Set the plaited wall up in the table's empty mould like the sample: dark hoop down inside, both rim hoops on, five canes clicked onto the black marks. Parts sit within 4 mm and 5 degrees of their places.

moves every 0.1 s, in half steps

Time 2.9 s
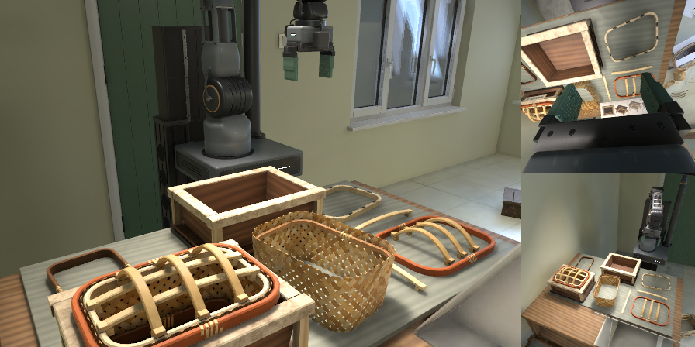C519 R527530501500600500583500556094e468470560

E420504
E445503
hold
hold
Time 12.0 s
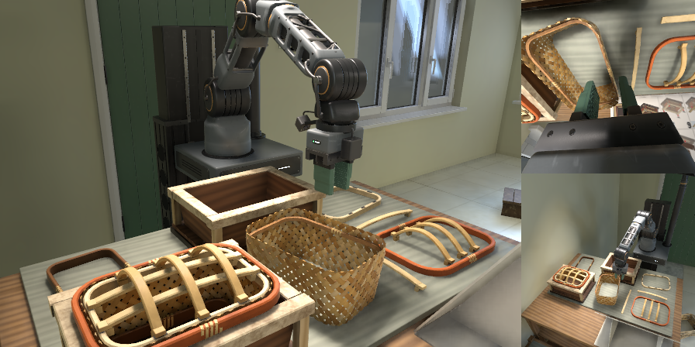C519 R534575431500600500574500567034e498495502

R500540500500484500500
R500518500500492498500
hold
R500500500500500500500
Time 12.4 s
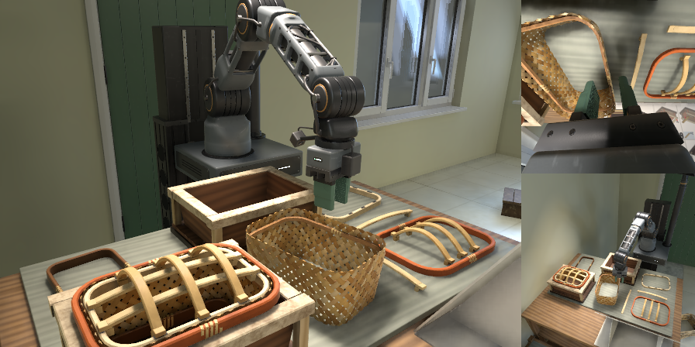C519 R534580432500600500568500573034e499497501

R500500500
hold
hold
R509512491
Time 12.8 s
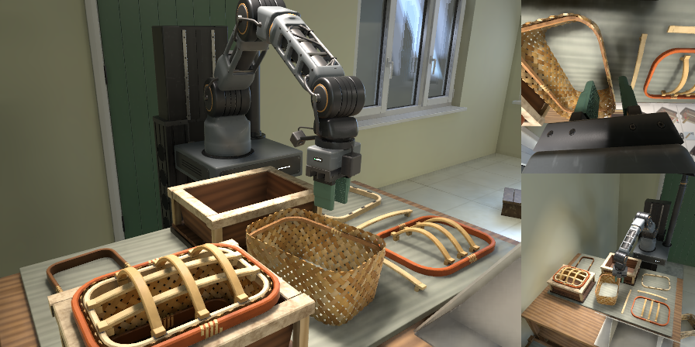C519 R534580431500600500569500573034e499497501

R519526483500500500496
R519536483
R513536489500502500500
R506534494
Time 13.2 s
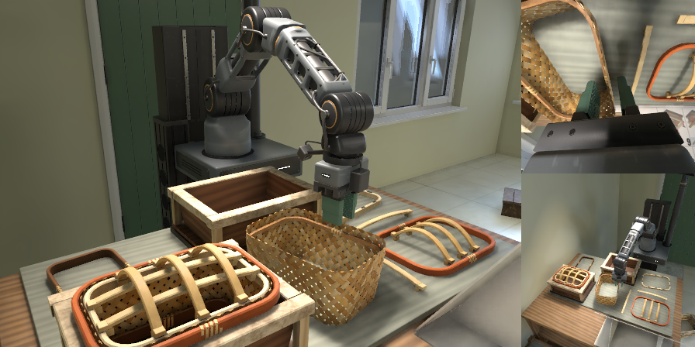C519 R537587428500600500569500572030e502502497

R504532498
R500518498
hold
R500500500
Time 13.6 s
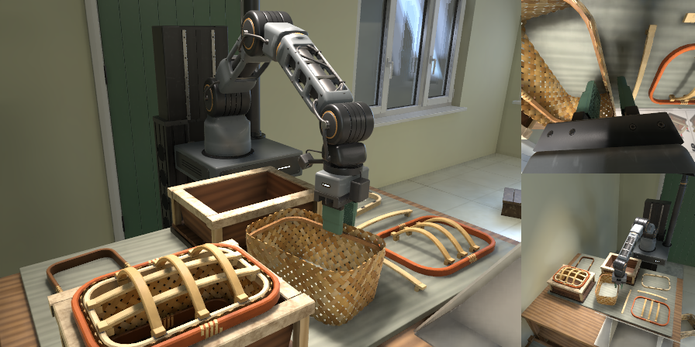C519 R537591428500600500569500572030e502504496

hold
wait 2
R498500500500500500470
hold
hold
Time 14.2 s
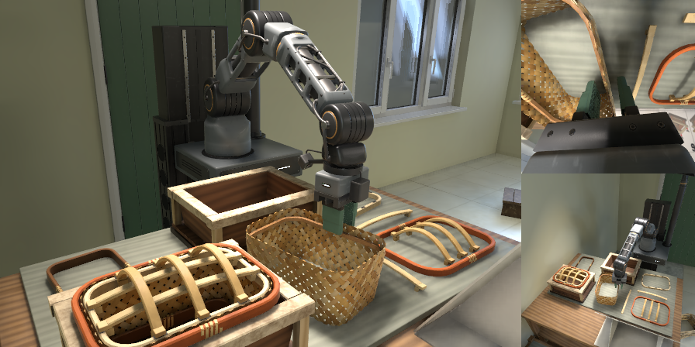C519 R537591428500600500569500572030e502504496

hold
hold
hold
hold
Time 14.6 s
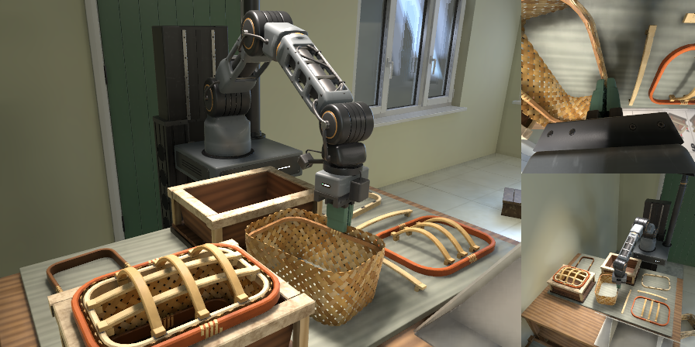C519 R537591428500600500569500572002e502504496

hold
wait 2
R500482500
R500460500
R500430500
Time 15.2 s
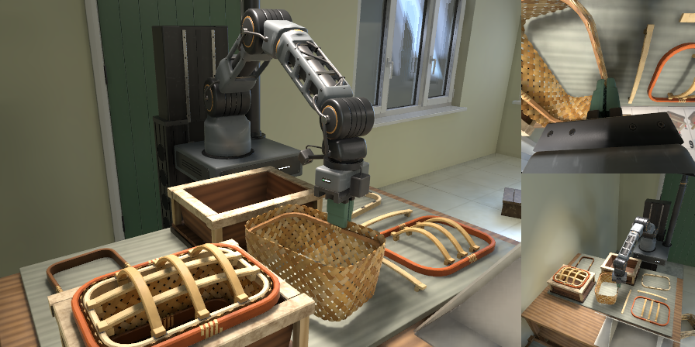C519 R537587428500600500569500572002e502503497

R500408500
R498394502
R493396508500498500500
R483422519500488500500
